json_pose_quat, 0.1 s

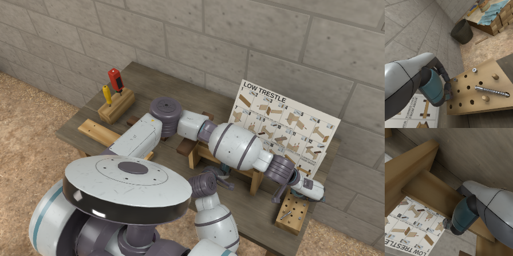R 676 20 99, 98 8 17, 17 2 -99, 24, tips 21 29 150, 30 81 151, 6 66 151. L 653 -318 47, 27 -1 -96, -27 96 -9, 0, tips 24 -46 133, 27 -70 134, 9 -54 88. Base. Camera -73 -300 1222, 53 36 -77, 51 -86 -4
{"right": {"position": [0.676, 0.020, 0.099], "rotation": [0.563, -0.472, 0.439, -0.517], "gripper": 0.024, "thumb": [0.021, 0.029, 0.150], "index": [0.030, 0.081, 0.151], "middle": [0.006, 0.066, 0.151]}, "left": {"position": [0.653, -0.318, 0.047], "rotation": [0.135, -0.142, 0.980, -0.025], "gripper": 0.000, "thumb": [0.024, -0.046, 0.133], "index": [0.027, -0.070, 0.134], "middle": [0.009, -0.054, 0.088]}, "base": [0.000, 0.000, 0.000]}

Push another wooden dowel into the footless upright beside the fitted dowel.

{"right": {"rotation": [0.560, -0.476, 0.437, -0.519], "gripper": 0.009, "thumb": [0.025, 0.073, 0.135], "index": [0.030, 0.067, 0.148], "middle": [0.006, 0.058, 0.148]}, "left": {"thumb": [0.024, -0.048, 0.132], "index": [0.028, -0.068, 0.134], "middle": [0.009, -0.054, 0.084]}}
